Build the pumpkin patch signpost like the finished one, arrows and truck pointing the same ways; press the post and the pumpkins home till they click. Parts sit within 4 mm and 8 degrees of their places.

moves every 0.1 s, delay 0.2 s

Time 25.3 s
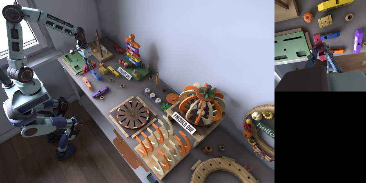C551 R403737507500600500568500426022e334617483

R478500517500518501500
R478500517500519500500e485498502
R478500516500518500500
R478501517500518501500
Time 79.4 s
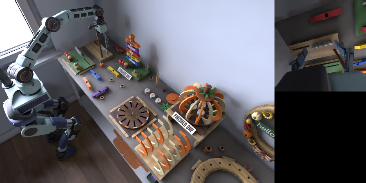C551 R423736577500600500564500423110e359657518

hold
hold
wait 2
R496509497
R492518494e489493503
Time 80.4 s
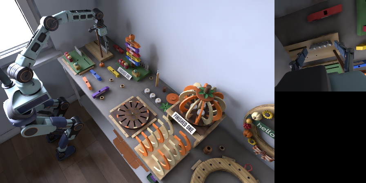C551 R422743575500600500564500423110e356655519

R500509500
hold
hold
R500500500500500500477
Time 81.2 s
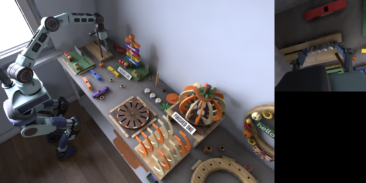C551 R422750574500600500563500423101e356657520

hold
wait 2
R500490500
R500480500
R499471500
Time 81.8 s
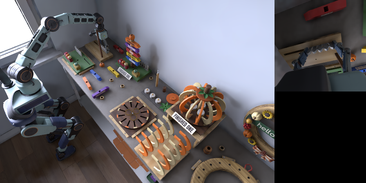C551 R422750574500600500563500423099e356657520

R496469501
R479472508
R462477515
R451483517499499500500
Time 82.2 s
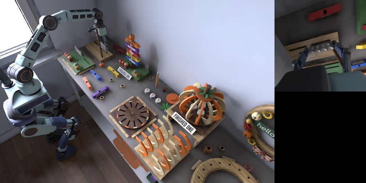C551 R421739574500600500563500423099e355653518

R451488512
R456494494
R463498474
R477502458e476467474
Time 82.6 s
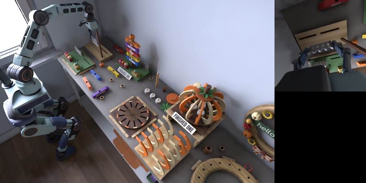C551 R402731581501600499564499423099e342644518

R489506450
R495509446
R498510447
R499512451499499500500
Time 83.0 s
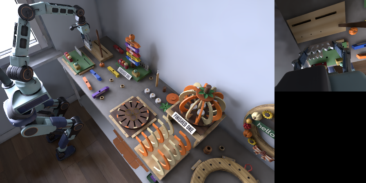C551 R391732564501600500564500423099e332629506

R499515459
R498518473
R499517489
R500511498
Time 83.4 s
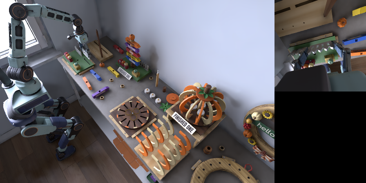C551 R390737543500600500565500424099e330622495

R500504500
hold
hold
hold
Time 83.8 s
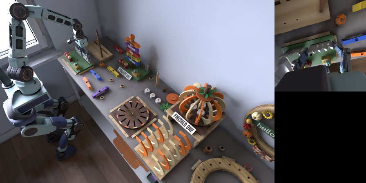C551 R390742540500600499565499424099e331622496

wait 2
R500502500
R500504500500501500500
R499505499
R499505499
R500506500
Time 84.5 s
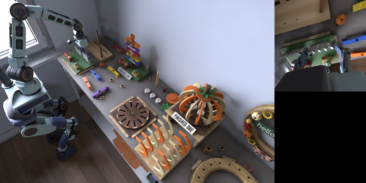C551 R390743540500600499564499423099e331623496

R500506500
R500505500
R500505500
R500506500
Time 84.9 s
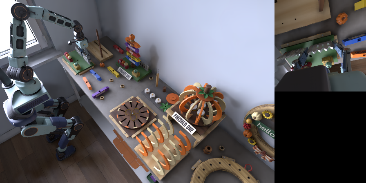C551 R390745540500600499564499423099e332623497

R500506500
R500505500
R500505500
R500505500
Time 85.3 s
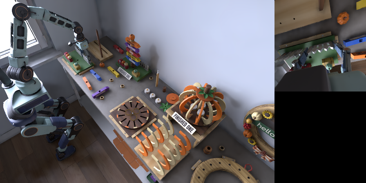C551 R390748540500600499564499423099e332624498

R500500500
hold
hold
hold
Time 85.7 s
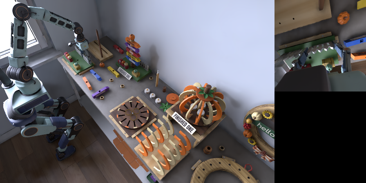C551 R390748540500600500564499423099e333624499

hold
hold
R500500500500500500516
hold
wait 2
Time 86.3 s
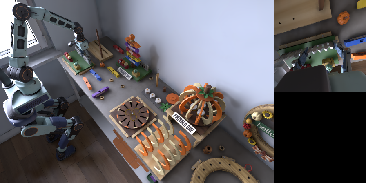C551 R390748540500600500564499423103e333624499

hold
hold
R500491500
R500479500
